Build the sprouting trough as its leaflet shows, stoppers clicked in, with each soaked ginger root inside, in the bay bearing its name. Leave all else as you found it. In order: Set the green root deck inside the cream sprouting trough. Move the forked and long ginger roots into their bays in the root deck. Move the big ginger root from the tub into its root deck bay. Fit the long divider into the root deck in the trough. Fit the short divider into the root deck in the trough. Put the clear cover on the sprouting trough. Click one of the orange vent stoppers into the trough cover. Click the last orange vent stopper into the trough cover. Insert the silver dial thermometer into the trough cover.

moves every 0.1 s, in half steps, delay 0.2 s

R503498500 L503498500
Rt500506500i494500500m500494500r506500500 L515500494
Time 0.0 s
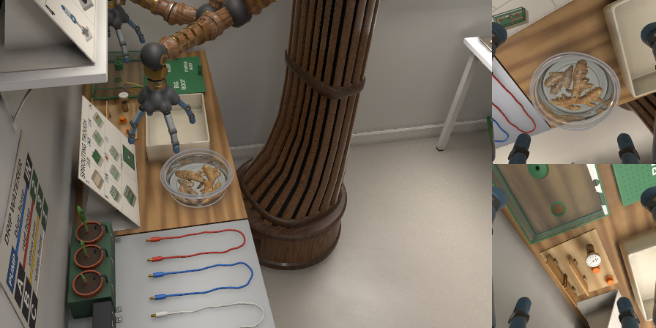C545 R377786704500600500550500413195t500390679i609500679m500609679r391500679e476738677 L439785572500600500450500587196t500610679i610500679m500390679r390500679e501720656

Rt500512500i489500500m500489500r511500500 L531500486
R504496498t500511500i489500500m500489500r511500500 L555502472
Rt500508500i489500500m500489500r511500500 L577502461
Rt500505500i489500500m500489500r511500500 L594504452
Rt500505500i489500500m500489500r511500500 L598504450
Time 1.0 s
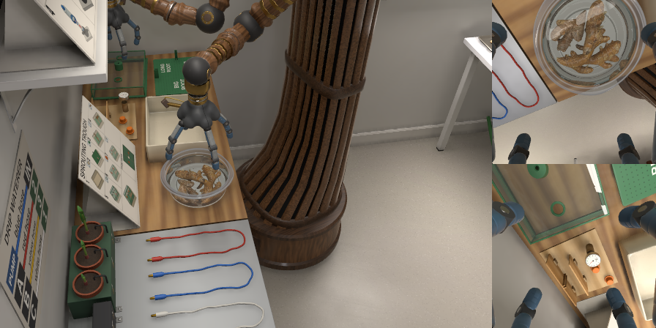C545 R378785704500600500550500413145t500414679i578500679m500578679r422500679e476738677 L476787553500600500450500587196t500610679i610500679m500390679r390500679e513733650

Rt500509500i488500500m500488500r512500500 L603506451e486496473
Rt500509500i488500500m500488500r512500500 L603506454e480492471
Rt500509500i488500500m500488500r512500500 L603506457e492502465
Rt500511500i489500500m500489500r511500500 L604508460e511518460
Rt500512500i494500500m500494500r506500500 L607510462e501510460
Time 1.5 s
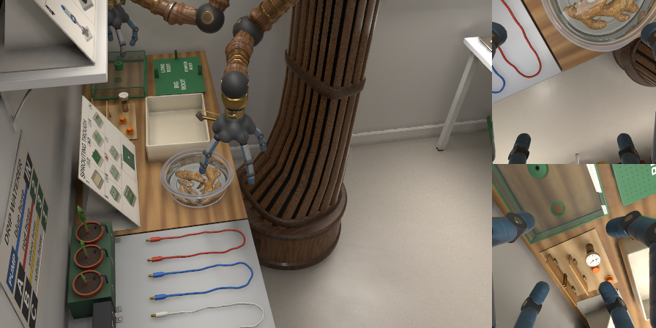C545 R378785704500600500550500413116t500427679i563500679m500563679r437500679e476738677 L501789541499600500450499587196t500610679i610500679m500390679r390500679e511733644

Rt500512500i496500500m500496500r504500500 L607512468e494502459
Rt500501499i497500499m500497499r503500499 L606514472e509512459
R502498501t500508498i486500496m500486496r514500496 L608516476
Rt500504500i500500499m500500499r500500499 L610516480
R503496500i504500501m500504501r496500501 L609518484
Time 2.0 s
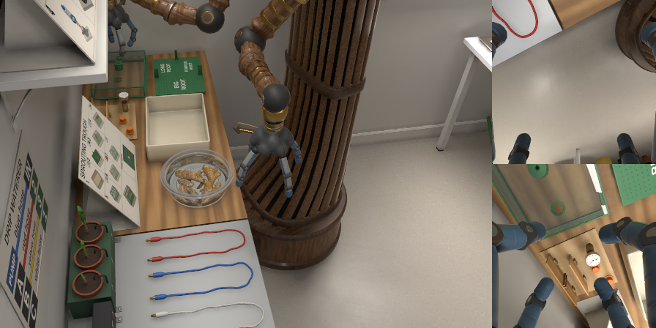C545 R378785704500600500550500413093t500440679i553500679m500553679r447500679e476738677 L530792531500600500450500587196t500610679i610500679m500390679r390500679e512736634

Rt500501501i507500502m500507502r493500502 L610520487
L610520493
L611522496
L610524500
L609524504
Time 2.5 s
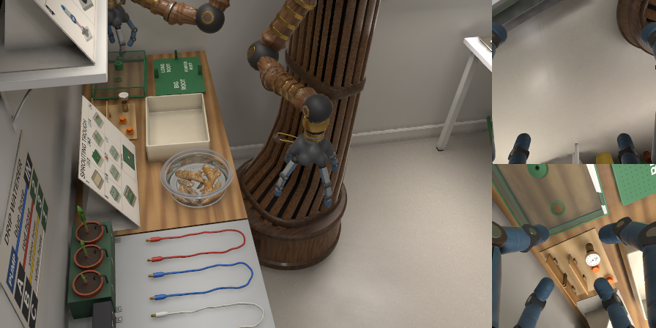C545 R378785704500600500550500413088t500446679i554500679m500554679r446500679e476738677 L560798527500600500450500587196t500610679i610500679m500390679r390500679e523744624

L608524509e552524483
L607526510e554524484
L608526512e554520484
L607526513e556518483
R502498501 L607526513e558518485
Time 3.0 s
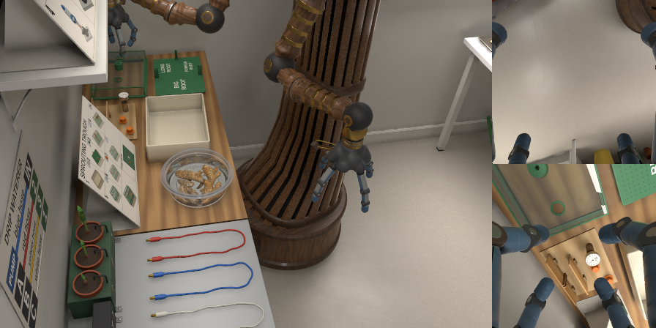C545 R378785704500600500550500413088t500446679i554500679m500554679r446500679e475738677 L590805529500600500450500587196t500610679i610500679m500390679r390500679e537751618

L603526512e561518487
L594524510
L579518509
R500498503 L557512509
L536508506
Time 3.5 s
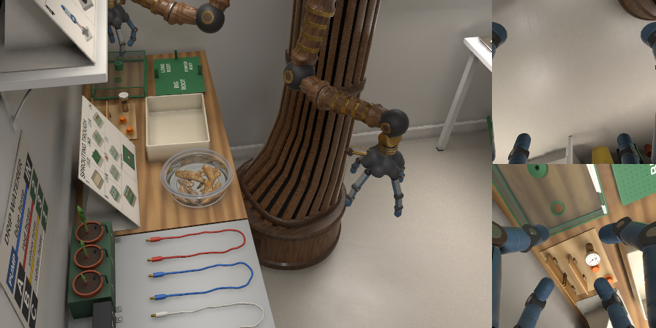C545 R378785704500600500550500413088t500446679i554500679m500554679r446500679e475738677 L617813531500600500450500587196t500610679i610500679m500390679r390500679e554756614

L519504505
L508500503
hold
hold
hold
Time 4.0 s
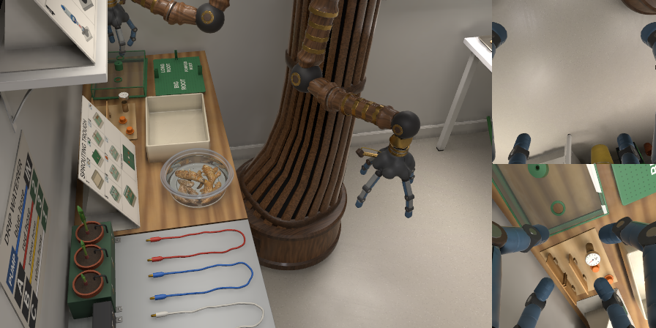C545 R378784704500600500550500413088t500446679i554500679m500554679r446500679e475738677 L624814532500600500450500587196t500610679i610500679m500390679r390500679e560757613

hold
R503498502
R503498505 L502498504
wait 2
L502498501
B501503497
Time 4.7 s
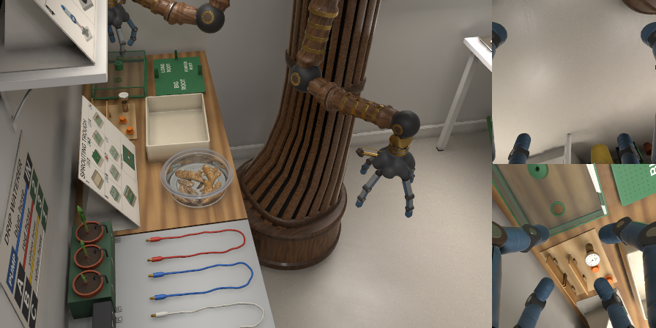C545 R378784704500600500550500413088t500446679i554500679m500554679r446500679e475738677 L624814532500600500450500587196t500610679i610500679m500390679r390500679e560757613

B504512490
L500500500 B508523481
B512533472
B516542465
B519549459
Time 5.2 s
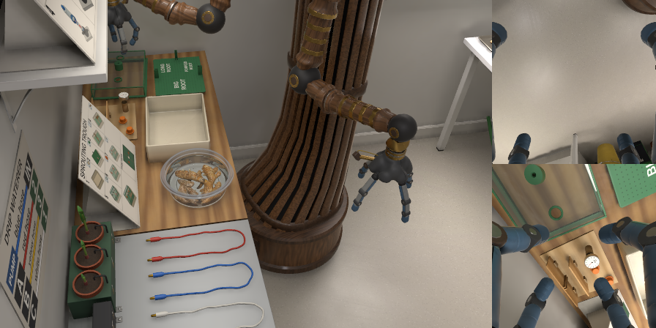C545 R381785706500600500545500411088t500446679i554500679m500554679r446500679e477738673 L617814521500600499455501589196t500610679i610500679m500390679r390500679e558757604

B521553455
B521555453
B521554454
B520551456
B517546461
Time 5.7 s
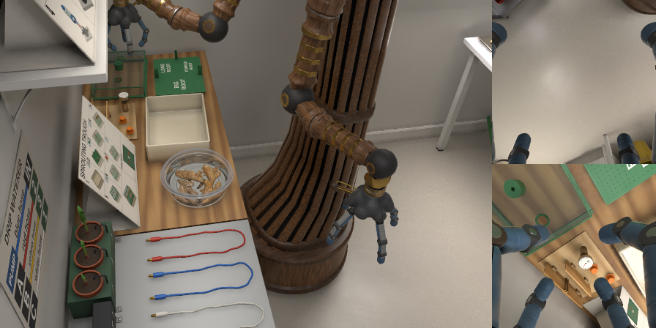C545 R391784705500600500530500404088t500446679i554500679m500554679r446500679e479738657 L592814482500600500471500596196t500610679i610500679m500390679r390500679e548757576

B514538467
B511529475
B507518484
B502507494
hold
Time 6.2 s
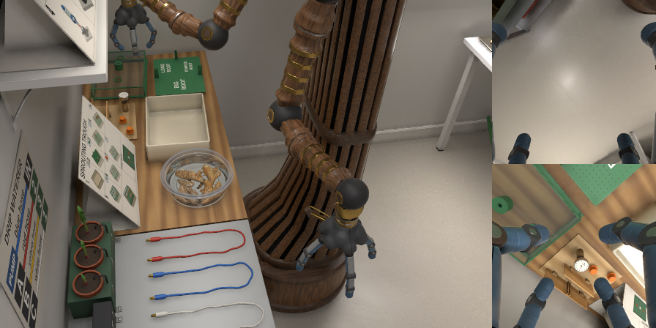C545 R397784704500600500519500402088t500446679i554500679m500554679r446500679e480738647 L572814461500600500481500598196t500610679i610500679m500390679r390500679e538757559

B499495504
B498489508
B499491507
hold
hold
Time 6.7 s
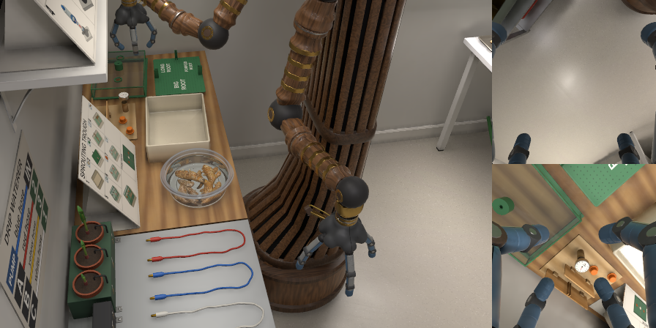C545 R396784705500600500520500402088t500446679i554500679m500554679r446500679e480738648 L575814464500600500480500598196t500610679i610500679m500390679r390500679e539757560

hold
hold
hold
hold
hold
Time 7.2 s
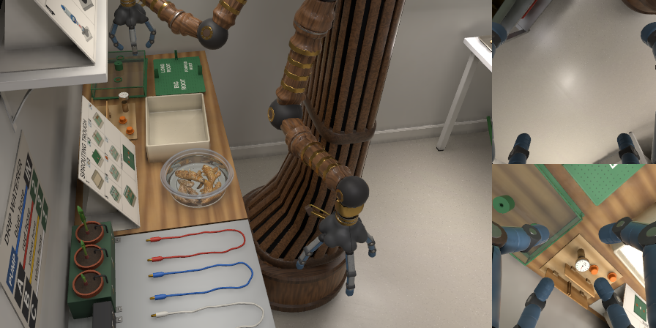C545 R396784705500600500520500402088t500446679i554500679m500554679r446500679e479738648 L575814464500600500480500598196t500610679i610500679m500390679r390500679e540757561

hold
hold
hold
hold
hold
hold
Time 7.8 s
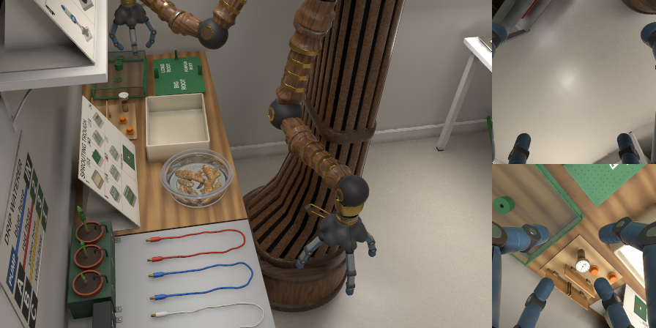C545 R396784705500600500520500402088t500446679i554500679m500554679r446500679e479738649 L575814464500600500480500598196t500610679i610500679m500390679r390500679e540757561

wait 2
B499498502
B499496504
B498495504
B499496503
R500502503500496500500 L506502502 B501502499
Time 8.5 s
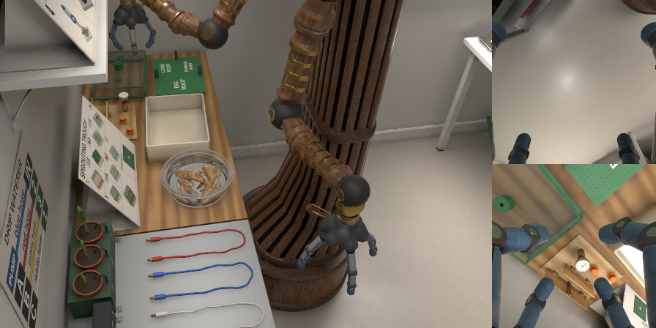C545 R395784705500600500521500402088t500446679i554500679m500554679r446500679e479738649 L576814465500600500479500598196t500610679i610500679m500390679r390500679e540757561

R499508502500486500500 L517514501
R497512498500478500500 L528526497
R498512499500474500500 L538532497
R501516506500472500500 L544532502
R499518507499472502500 L546532503
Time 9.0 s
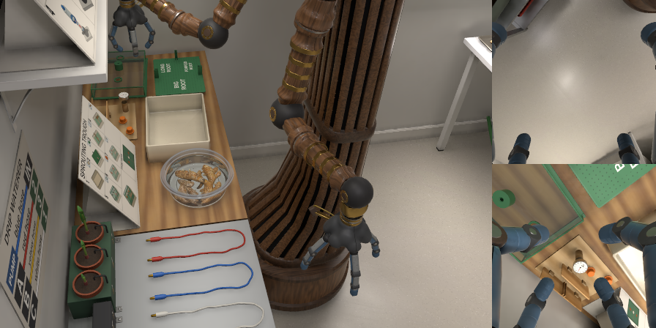C545 R394786704501600500533500405088t500446679i554500679m500554679r446500679e480739651 L580818464500600500479500598196t500610679i610500679m500390679r390500679e543757560

R498518506499472502500 L544532502
R498518503499472502500e504504508 L541534499e510500487
R497518500499472502500 L541536499
R497516500500472500500 L541536499
R501514506502470501500 L543534501
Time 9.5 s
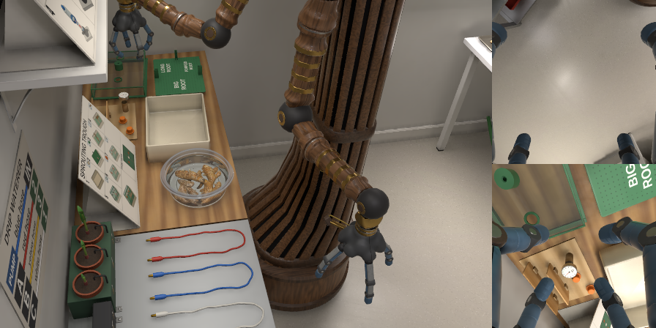C545 R393791705500600500557499418088t500446679i554500679m500554679r446500679e482741655 L592828464500600500479500598196t500610679i610500679m500390679r390500679e548758558

R502512507500470503500 L543534501
R504510508499472502500 L546534500
R499506507499472502500e506510525 L543534501
R499504507500474500500e516518551 L541532499
R502504507500476500500e523524567 L534528499
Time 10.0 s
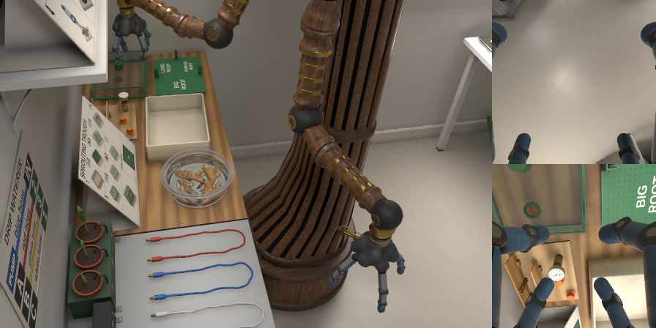C545 R393795706500600500578500437088t500446679i554500679m500554679r446500679e484744660 L604838464500600500479500598196t500610679i610500679m500390679r390500679e558759556

R503506505499478502500e525522568 L532524502
R503504505499480502500e520516562 L524518501
R505504504499484502500e517512556 L517510501
R503502502497484500500e512508553 L513506500
R503502502497484500500e511506550 L510506500
